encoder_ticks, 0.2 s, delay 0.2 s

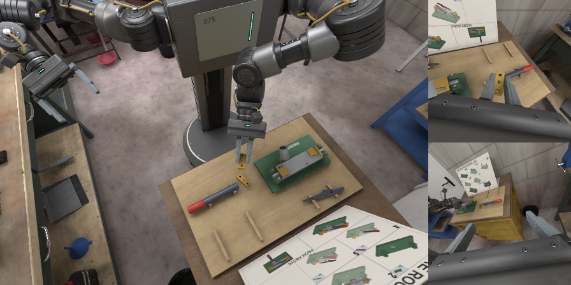R joints 91 138 -65 137 -43 37 -75, 254 -487 301, 76 42 -50, 36 -91 -21, 110. L joints 110 -10 -111 119 -70 -46 14, 501 -87 148, 71 -36 -60, -45 -89 1, 19. Torso joints 700. Camera 719 -231 752, -45 12 -89, 32 95 -4
3083,3618,1311,3603,1558,2473,1192,110,3302,1938,786,3400,1246,1524,2208,19,700

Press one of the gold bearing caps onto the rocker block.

3082,3619,1313,3603,1558,2474,1193,110,3416,1941,642,3520,1233,1543,2474,0,700
